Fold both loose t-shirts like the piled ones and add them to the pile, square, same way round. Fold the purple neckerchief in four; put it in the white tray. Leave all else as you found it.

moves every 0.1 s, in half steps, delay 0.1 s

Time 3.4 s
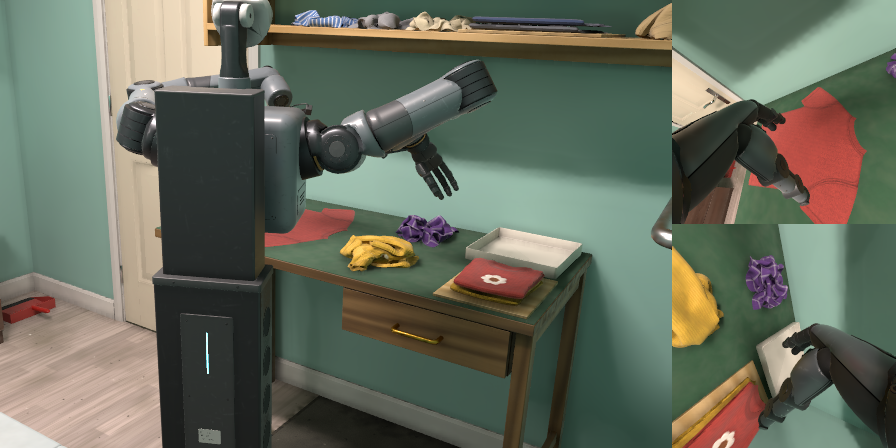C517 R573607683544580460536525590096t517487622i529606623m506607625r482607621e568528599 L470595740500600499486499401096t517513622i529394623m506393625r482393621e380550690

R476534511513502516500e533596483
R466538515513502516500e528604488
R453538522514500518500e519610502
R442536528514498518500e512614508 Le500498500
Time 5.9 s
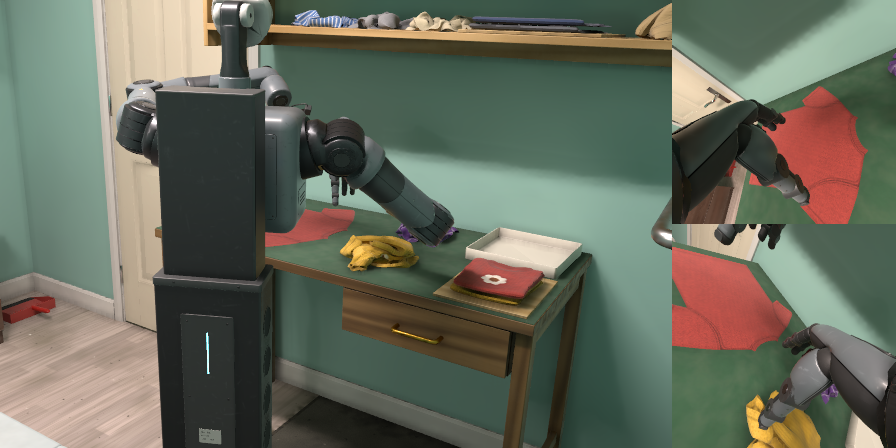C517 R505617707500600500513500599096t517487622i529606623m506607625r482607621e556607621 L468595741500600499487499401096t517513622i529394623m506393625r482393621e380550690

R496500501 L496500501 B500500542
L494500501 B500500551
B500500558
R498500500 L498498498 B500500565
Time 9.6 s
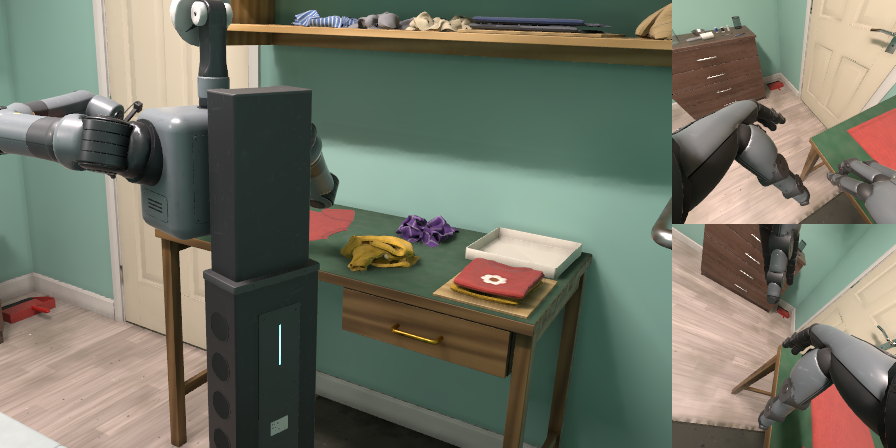C517 R394617710500600500433500574096t517487622i529606623m506607625r482607621e493607694 L363601715549581533574482435096t517513622i529394623m506393625r482393621e325557601

L550484525530474416500e495538483
L547468519528472407500e493540477
L544446514528472394500e495544476
L532426508527470382500e500554478
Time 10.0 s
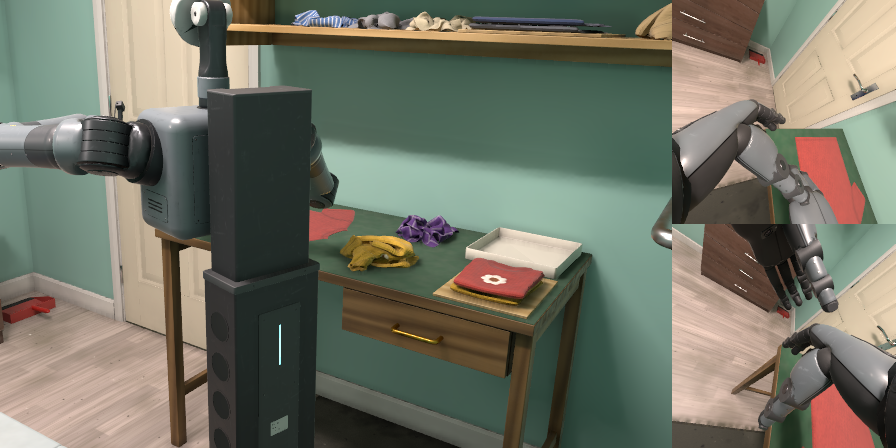C517 R394617711500600500433500574096t517487622i529606623m506607625r482607621e493607694 L374594722576529558564449442096t517513622i529394623m506393625r482393621e323565597

L513404502525470371500e501556473
L488386490525472358500
L455376478524472346500
L418380466524472336500e510562467
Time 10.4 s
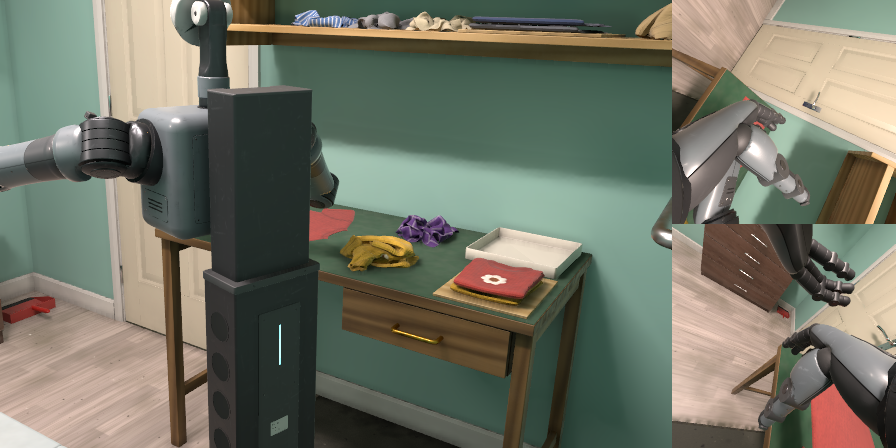C517 R394617711500600500433500574096t517487622i529606623m506607625r482607621e493607694 L374570722548449572508421439096t517513622i529394623m506393625r482393621e323577592

L382402450525472332500e513560465
L355436437525472330500e519570462
L343482427525472332500e524572458
L347528420525470338500e526566458
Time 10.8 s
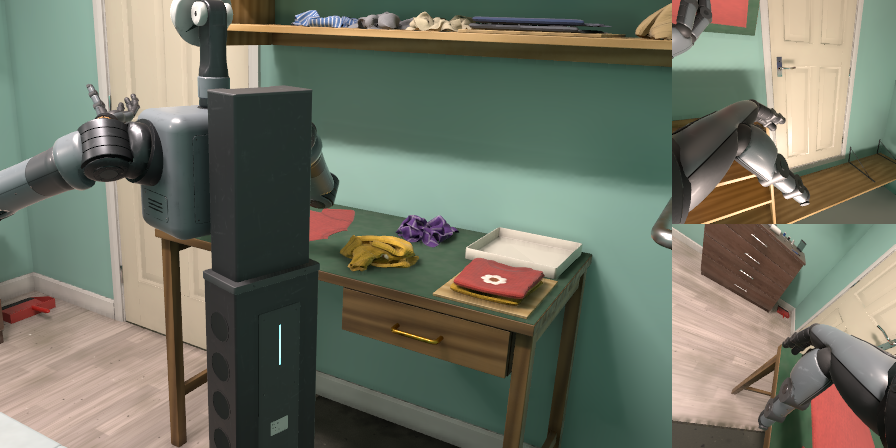C517 R394617711500600500433500574096t517487622i529606623m506607625r482607621e493607694 L344552711450438561445468423096t517513622i529394623m506393625r482393621e326589584

L365566415522468347500e528560458
L390594410518466356500e531556459
L418610408514464365500e533552459
L449618408510462376500e533546461
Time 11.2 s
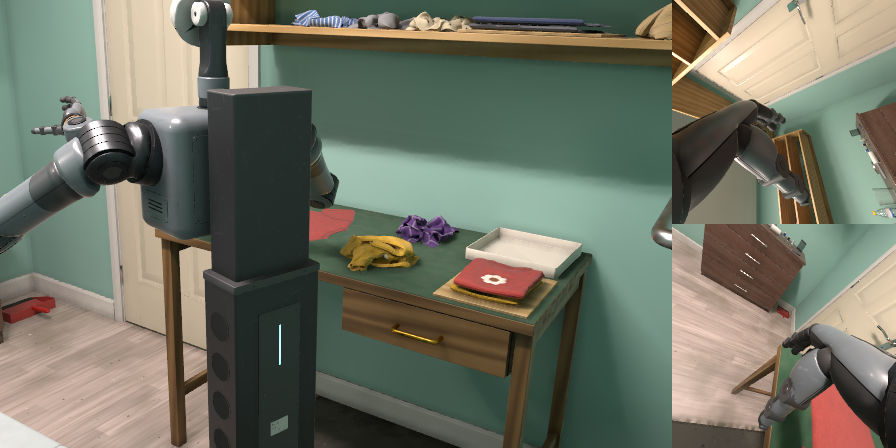C517 R394617711500600500433500574096t517487622i529606623m506607625r482607621e493607694 L315570691409518538470535411096t517513622i529394623m506393625r482393621e331602574

L476618409506460389500e531538461
L498610411502462400500e529534462
L514596416498464411500e527530464
L525582422495468424500e526524468
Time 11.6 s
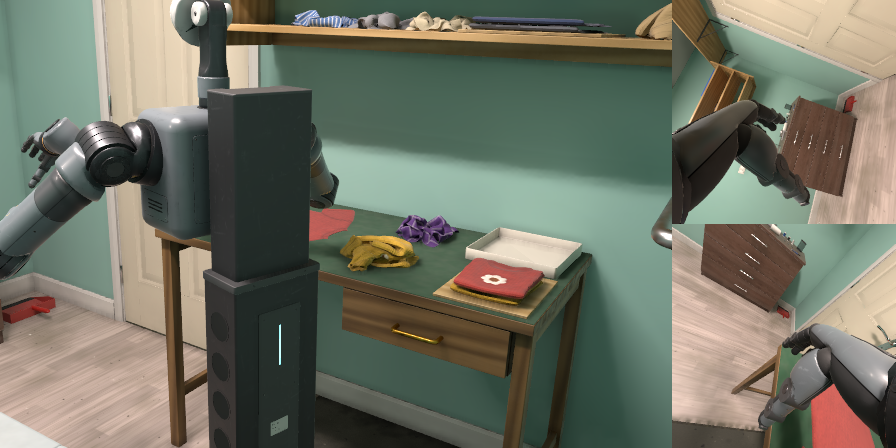C517 R394617711500600500433500574096t517487622i529606623m506607625r482607621e493607694 L312597671443580518528540413096t517513622i529394623m506393625r482393621e338610565

L533568428493470434500e525520471
L534556436491474445500e522516475
L532542445491480455500e518512480
L530532455491484465500e513510483
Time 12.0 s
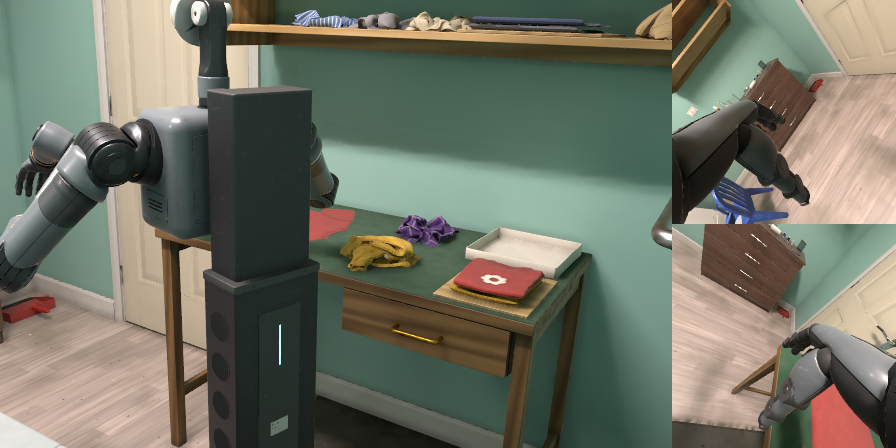C517 R394617711500600500433500574096t517487622i529606623m506607625r482607621e493607694 L320612656483598505559515420096t517513622i529394623m506393625r482393621e343615558

L524522465493488475500e510508488
L516514476495492483500e507504493
L508506488496496491500
hold
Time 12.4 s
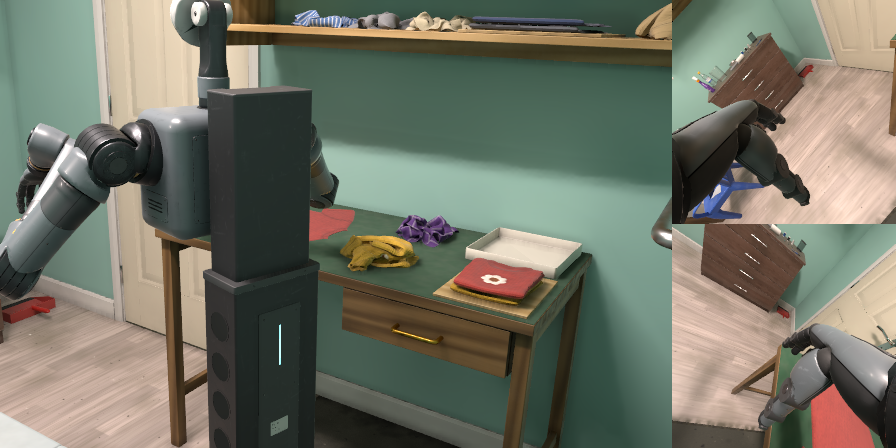C517 R394617711500600500433500574096t517487622i529606623m506607625r482607621e493607694 L325617649500600500566500425096t517513622i529394623m506393625r482393621e346617555

hold
hold
B504500499
B512500496
L498502502 B522500492
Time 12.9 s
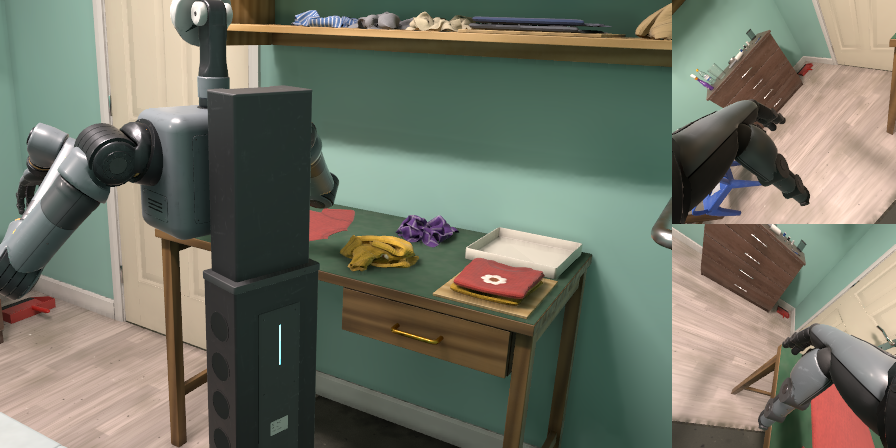C517 R394616711500600500433500574096t517487622i529606623m506607625r482607621e492607694 L325616649500600500566500425096t517513622i529394623m506393625r482393621e346617555

B533500487
B543499484
B551499481
B557499479
